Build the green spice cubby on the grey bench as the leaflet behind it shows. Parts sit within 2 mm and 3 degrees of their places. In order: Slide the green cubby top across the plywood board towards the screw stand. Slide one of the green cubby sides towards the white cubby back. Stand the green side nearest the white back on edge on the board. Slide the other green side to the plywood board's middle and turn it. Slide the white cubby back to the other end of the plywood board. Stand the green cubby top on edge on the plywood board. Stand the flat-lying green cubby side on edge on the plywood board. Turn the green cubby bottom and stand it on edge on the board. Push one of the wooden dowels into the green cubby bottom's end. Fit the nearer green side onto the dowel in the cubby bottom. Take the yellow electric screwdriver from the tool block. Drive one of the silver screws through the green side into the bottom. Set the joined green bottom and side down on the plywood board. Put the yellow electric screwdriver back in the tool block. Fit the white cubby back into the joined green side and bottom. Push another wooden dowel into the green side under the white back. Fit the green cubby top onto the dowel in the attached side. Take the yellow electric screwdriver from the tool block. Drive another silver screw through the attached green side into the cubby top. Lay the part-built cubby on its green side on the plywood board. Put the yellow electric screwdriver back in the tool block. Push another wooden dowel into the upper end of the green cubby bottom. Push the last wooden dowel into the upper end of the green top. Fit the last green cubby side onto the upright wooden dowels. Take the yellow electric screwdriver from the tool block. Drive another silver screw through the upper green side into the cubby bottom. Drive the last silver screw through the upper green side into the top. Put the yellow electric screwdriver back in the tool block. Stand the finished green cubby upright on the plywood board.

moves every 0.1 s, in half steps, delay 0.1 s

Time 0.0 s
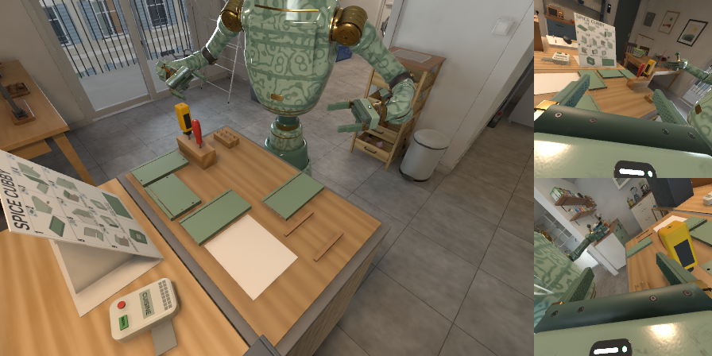C544 R427610505574507433436539434110e425609603 L556603434401506489488492599110e639605507

hold
B501503500
B503512500
L502500499 B505524499
B507535498
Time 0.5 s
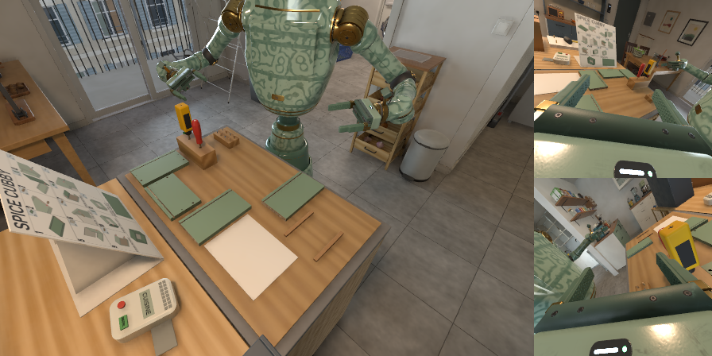C544 R429610503574507433436539433110e427609601 L557603433401507489488493599110e641605506

B509545498
B511551498
B512556498
B513558498
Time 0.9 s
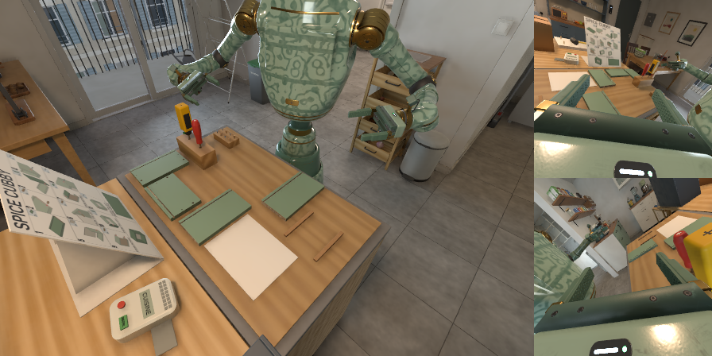C544 R446610492574507433436539434110e442609591 L573603421401507489489493599110e655605495

B512556498
B511553498
B510546498
B508538498
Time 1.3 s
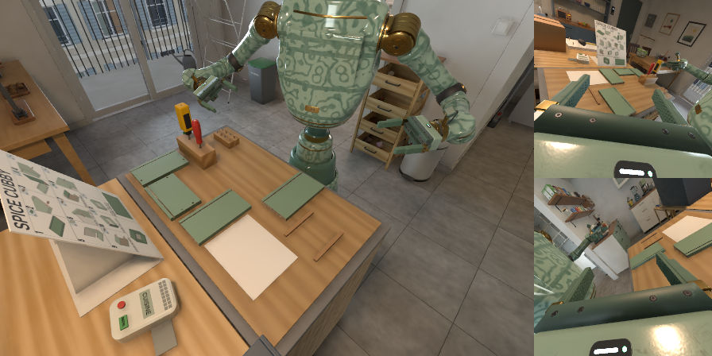C544 R465610478573508432435539434110e461609577 L592603406401506490489492599110e674605479

B506528499
B503515500
hold
R495500504
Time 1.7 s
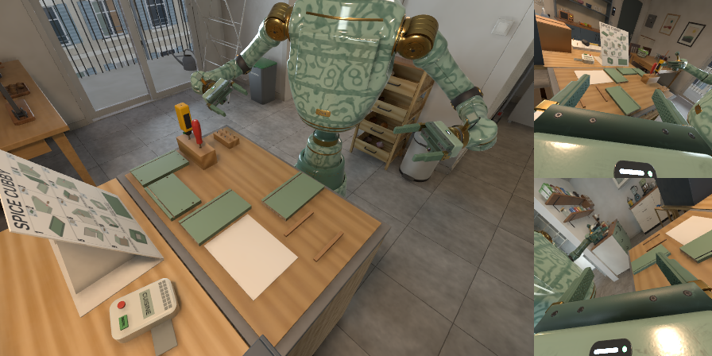C544 R473610471573508432435539435110e472609570 L600603399401506490490492599110e684605471

hold
hold
hold
hold
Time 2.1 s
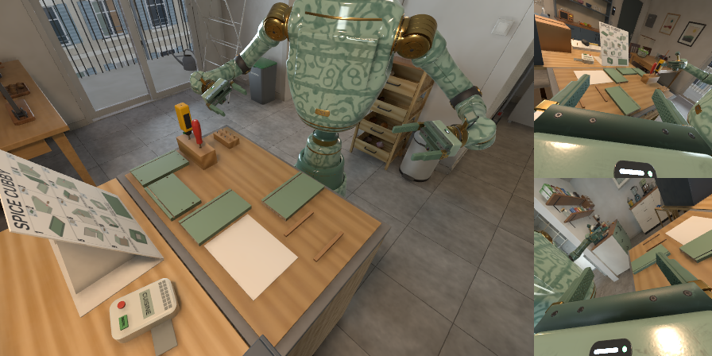C544 R473610472573507432435539434110e471609570 L600603400401506490490492599110e684605471

hold
hold
hold
hold
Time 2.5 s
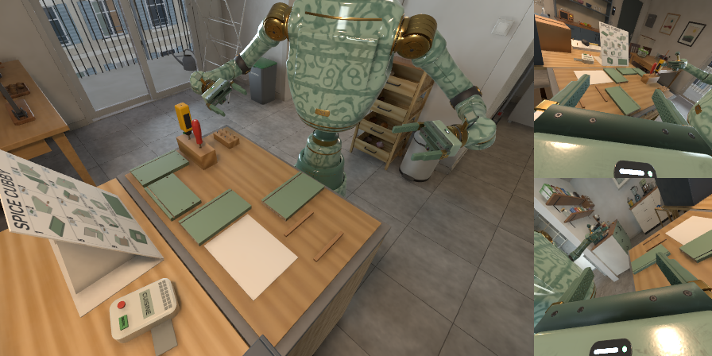C544 R472610472573507432435539434110e472609570 L599603400401506490490492599110e684605471

R499498498
R500492491496502500500
R502484479493504499500e496502491
R500476467488506497500e490500487
R498466457483508497500e485502482
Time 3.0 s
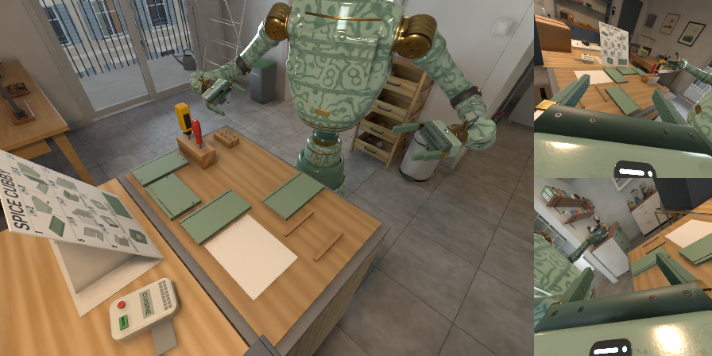C544 R473608470572505431435537434110e471609569 L599603400401506490490492599110e684605471

R499458448480512494500e487506477
R499448439479514492500e486506473
R496438434480516489500e482504469
R494432428478520486500e480504465
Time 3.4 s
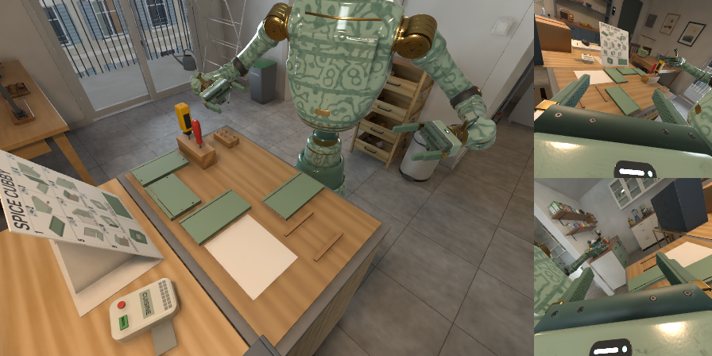C544 R472600459567493426431531435110e468610564 L599603400401506490490492599110e684605471

R491428427478522481500e478502462
R488424424481524478500e477500458
R483424424485526476500e475496454
R481428423490526474500e475494454
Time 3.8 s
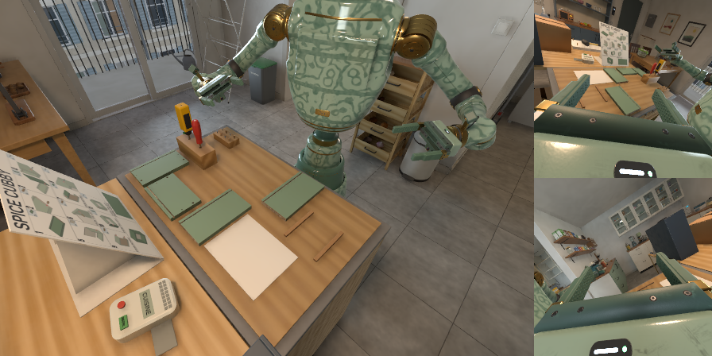C544 R471585443554474420426531441110e463610556 L599603400401506490490492599110e684605471

R479438424498528470500e474492452
R479450424504528470500e472488453
R481466428513528470500e472482453
R482482431520526471500e473478455
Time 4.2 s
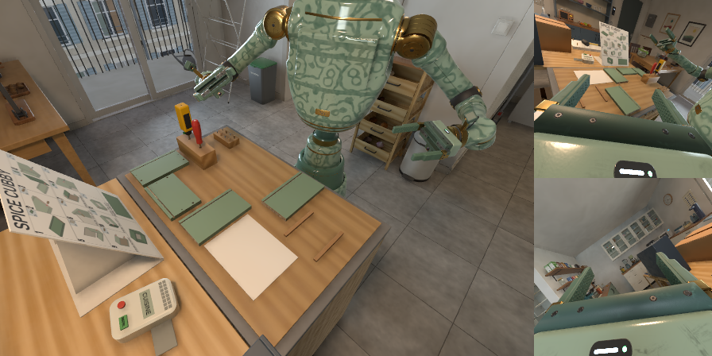C544 R466572427531463412423544454110e457608545 L599603400401506490490492599110e684605471

R485502437527524472500e474476457
R490520443534524478500
R496536451540522482500
R498548461544522487500e475468463
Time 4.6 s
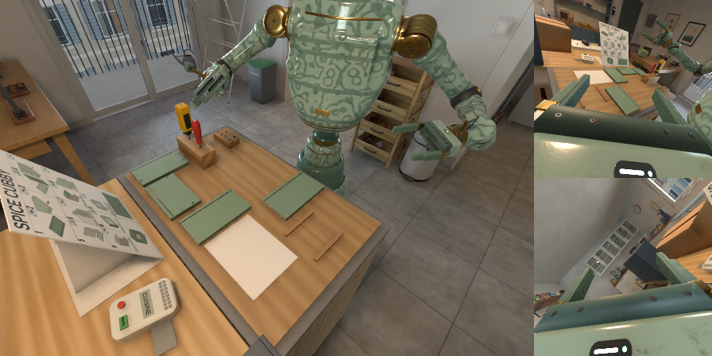C544 R463572413508476403427565478110e451603536 L599603400401506490490492599110e684605471

R502560475549520491500e478468466
R504566489551516497500
R503566501549514502500
R501566513549514506500
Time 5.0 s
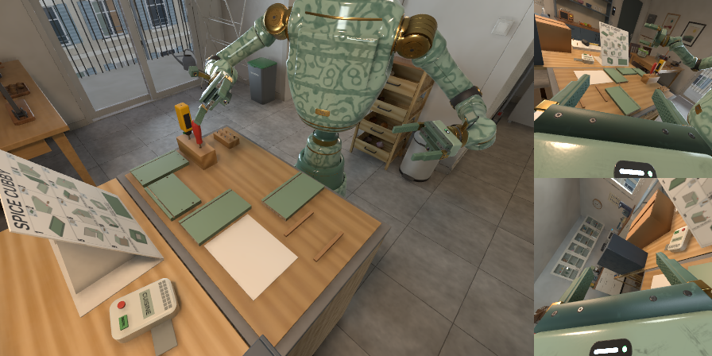C544 R463584407493509401431572511110e446596529 L599603400401506490490492599110e684605471

R501564522548512509500e483466477
R497556528545510513500e483464481
R492550532541508514500e486468484
R493542534538506511500e490474487
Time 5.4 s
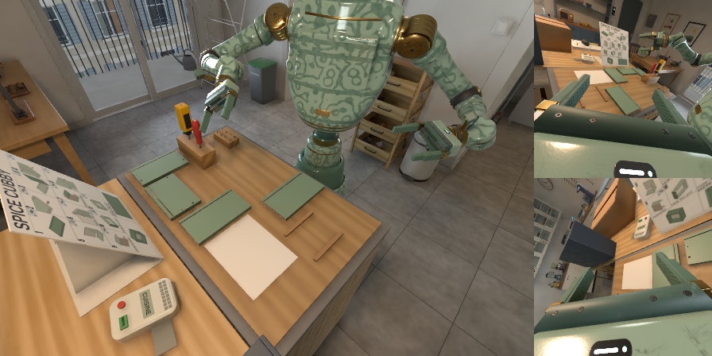C544 R463597411483541410430559540110e443589524 L600603400401506490490492599110e684605471

R493534534534504511500e491478491
R492524530526504510500e492482493
R492518526519502509500e496486495
R495514518514502507500e498490495
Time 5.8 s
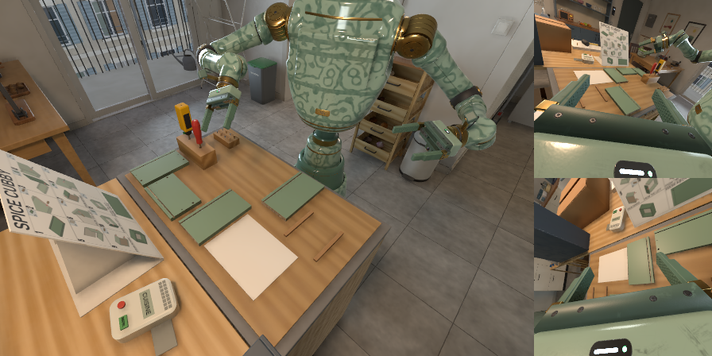C544 R462605418476559423427541555110e441585522 L600603400401506490490492599110e684605471

R498506510509500505500
R500502504505500502500
hold
hold
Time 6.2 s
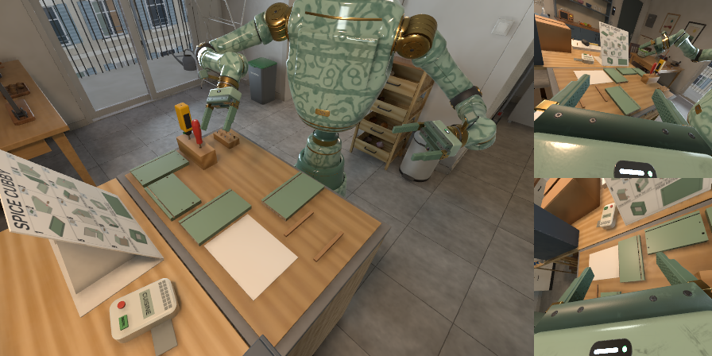C544 R461607421473564428426534558110e441583522 L600603400401506490490492599110e684605471

hold
L497498499501500502500
L492494493501498506500
L482488484501494513500e488514492
L471482474503488521500e483518488
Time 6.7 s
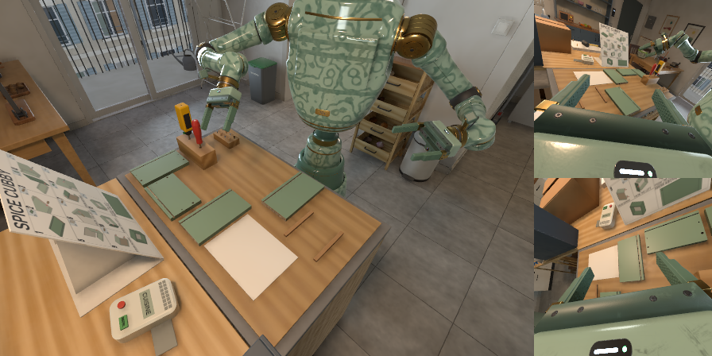C544 R461607421473564428426534558110e441583522 L599602399401504490489492599110e683605471

L461476463503484527500e475524483
L453470453506482532500e465532476
L442468445510478537500e456536470
L433470438518476540500e448540462
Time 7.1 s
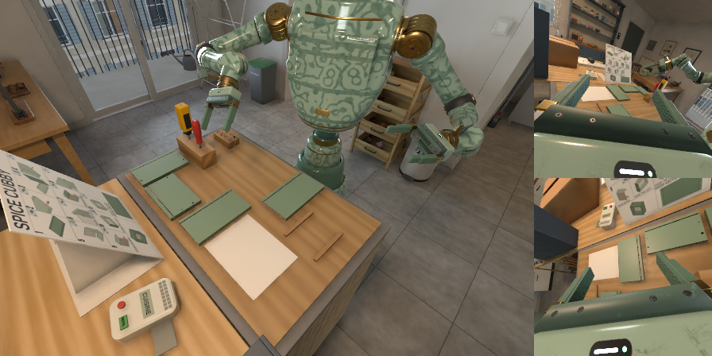C544 R461607421473564428426534558110e441583522 L591597392403487480482486597110e678610467

L422476434526476539500e440538455
L410484435533478534500e432536447
L391494439538480527500e423530440
L375508451543486518500e418522434
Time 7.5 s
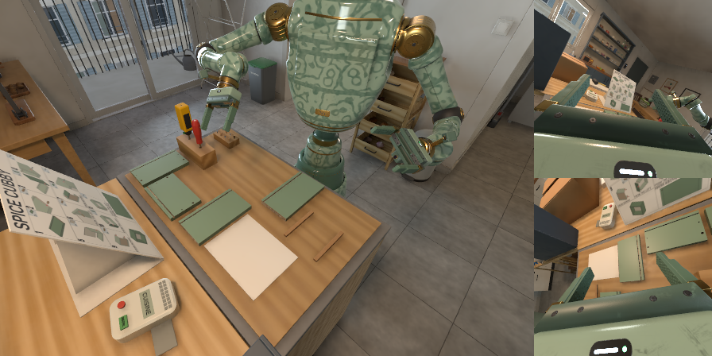C544 R461607420473564428426534558110e441583521 L575592378414467461473464589110e666618457

L356522468547492507500e416512430
L344534494548500494500e414500427
L334544520546506479500e414488425
L337552547541512469500e416478426
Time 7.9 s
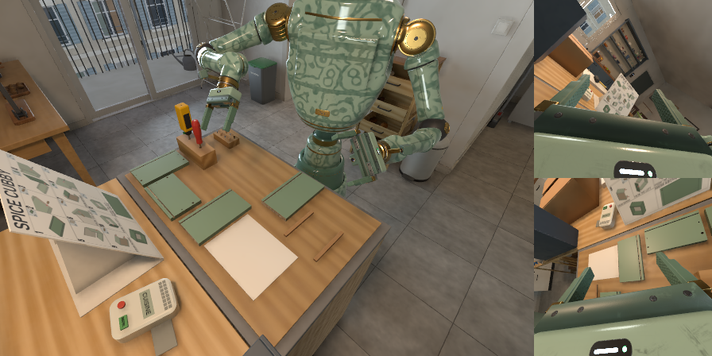C544 R461607420473564428426534558110e441583521 L545596371419476446472435571110e647621443

L347560569534518458500e417470428
L367566584525522449500
L393570590516522442500
L422570590507522442500
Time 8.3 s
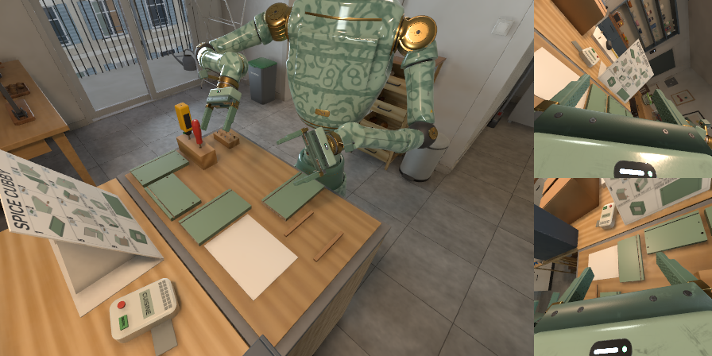C544 R461607420473564428426534558110e441583522 L513608383412512454460429558110e630616429

L449566582501522445500e441450452
L469558569498520446500e450448457
L489550549494516452500e458454466
L499540538494514461500e466462474
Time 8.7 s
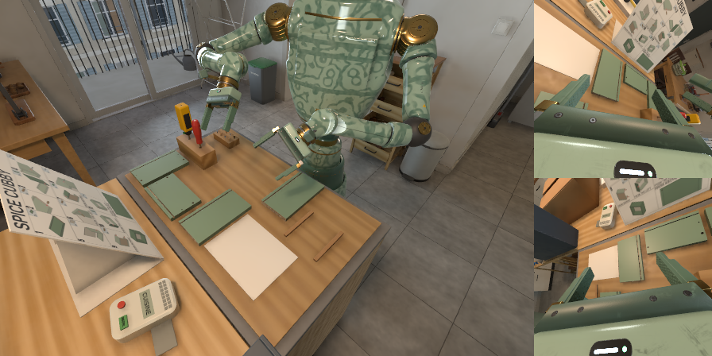C544 R461607420473564428426534558110e441583522 L501622400419547466443448564110e617607419

L504530524493510470500e476470480
L504518514495506480500
L501508508498504490500
hold
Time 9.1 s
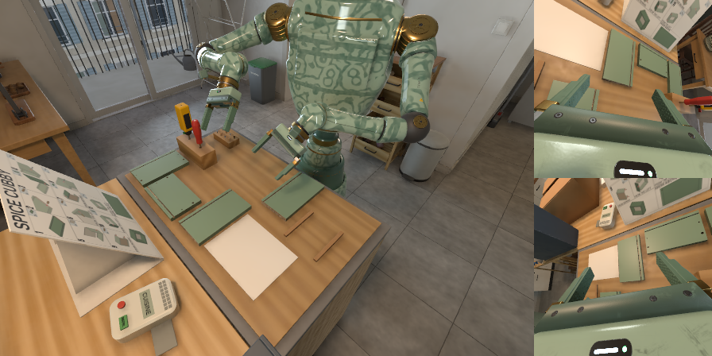C544 R461607420473564428426534558110e441583522 L501629406429563469438465570110e612601415

hold
hold
R497510488500500500460 L488506497502504499460
R492522473500500500460 L469514494501510497460
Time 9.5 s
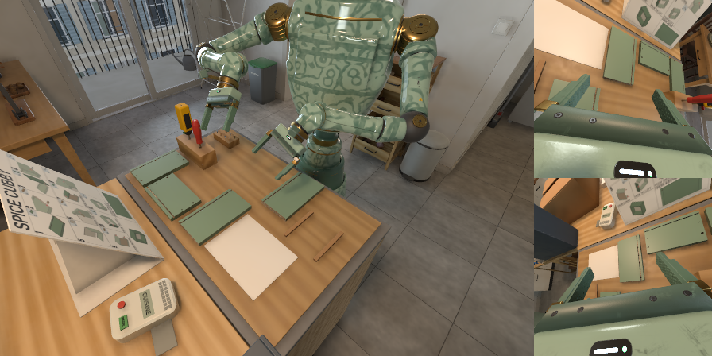C544 R461607420473564428426534558110e441583522 L501630406429564470438466571108e611601415

R486540449500500500460 L443526491503516497460
R481554429 L426534487505522496480
R478564418 L431530487503520497500
R478566413500500500500 L449522490501516497500
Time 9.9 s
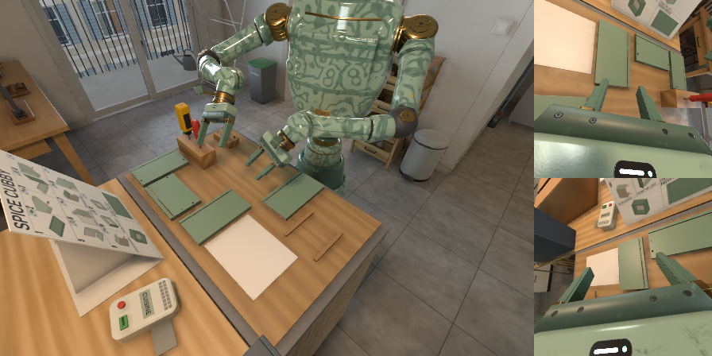C544 R457617408473565428426534558102e444588515 L488636404428567480447466577050e602597415

R478566413500500500464 L474510496
R478566413 L491500500500504500500
R478564418
R480556426
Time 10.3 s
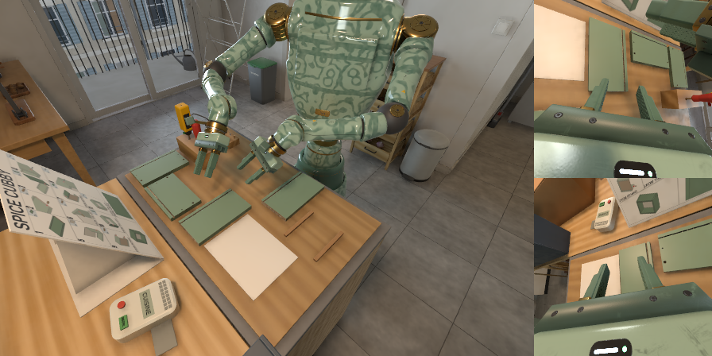C544 R452631390473565429426534559051e451593501 L483638403428568484451466580050e594594416

R486540445
R492524468500500500500
R496508486
hold
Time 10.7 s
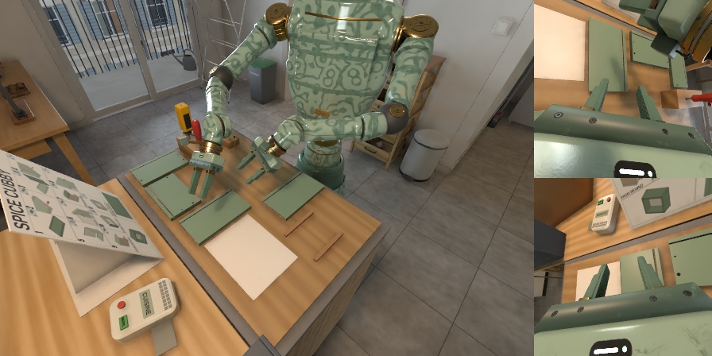C544 R449639379474565429427534559051e459595490 L483638403428568485451466580050e594594416

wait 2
L502500499
R501504502 L502504499
R501518502e496514500 L500518500e500504489
R500530500e491528500 L501528502e498508481
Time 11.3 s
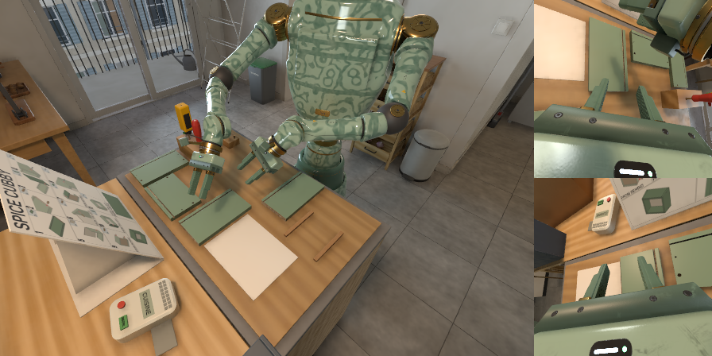C544 R449639379473565429427534559051e459595490 L483638403428568485451466580050e594594416

R500530500e488530499 L500530500e499510478
Re491514500 L499512498e499496483
Le498488490
hold
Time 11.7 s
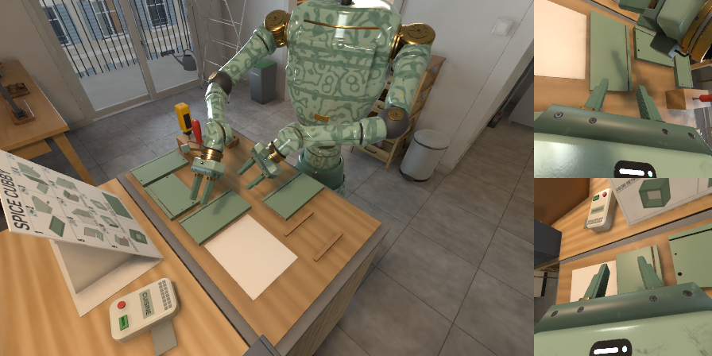C544 R449645379473565429427534559051e457600490 L483644403428568485451466580050e594595413

hold
hold
R498508495 L496508500
R493518490 L488518499
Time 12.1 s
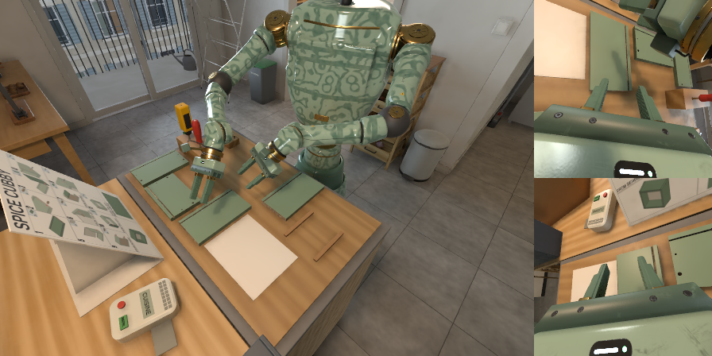C544 R449644379473565429427534559051e457599490 L483644403428568485451466580050e594594412

R489534481 L479532496
R485546472 L469544494501502502500
R484552470 L468552492
R486552473 L471550493500502500500
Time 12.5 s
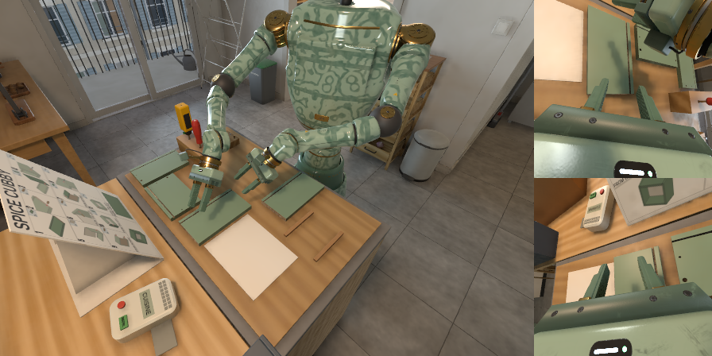C544 R447651375474565429427534559051e461600485 L478650402428567485452465580050e588596416

R490544483500502500500 L479542496
R493532490 L488534499
R498522496 L497524499
R500514500 L500514500
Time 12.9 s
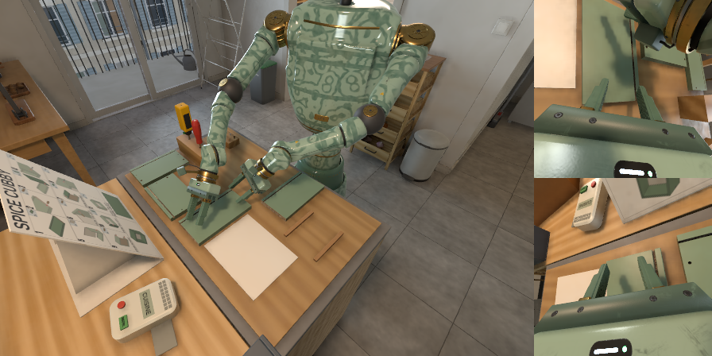C544 R445661371473565429427534559051e469601477 L474660401428567486452465581050e580598423

L500506500
hold
R500504500
hold
